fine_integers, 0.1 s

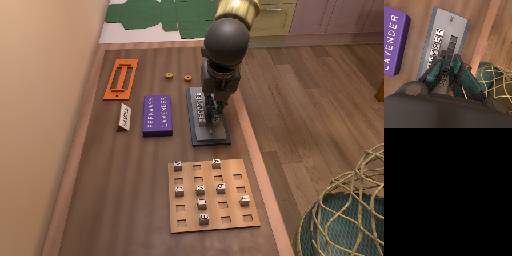R 667 4 60, 9 -33 -94, -97 -26 0, 15. Camera 630 606 555, 11 -71 -70, -99 -16 1
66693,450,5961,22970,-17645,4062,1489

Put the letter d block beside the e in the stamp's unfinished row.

66709,428,5941,22975,-17646,4058,2505
